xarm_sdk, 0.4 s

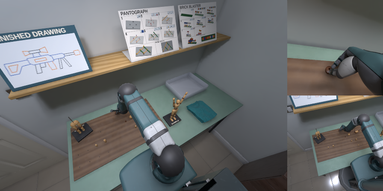R 681 87 48, 16 39 -91, 91 -42 -3, 0, tips 15 37 125, 16 57 126, 6 44 74. Base. Head -28 47. Camera 11 136 947, 61 -32 -73, -46 -89 0
arm.set_servo_cartesian([681.4, 87.5, 48.5, -178.4, -24.8, 64.4])
arm.set_gripper_position(0)
arm.move_thumb(15.0, 36.8, 124.7)
arm.move_index(15.9, 56.6, 126.0)
arm.move_middle(5.8, 43.8, 74.5)
base.move(0.0, 0.0, 0.0)
head.move(-27.5, 46.8)

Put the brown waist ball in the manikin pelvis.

arm.set_servo_cartesian([683.3, 75.8, 43.7, -178.4, -24.9, 63.4])
arm.move_thumb(14.7, 35.9, 124.7)
arm.move_index(15.6, 57.3, 126.0)
arm.move_middle(5.8, 43.7, 74.9)
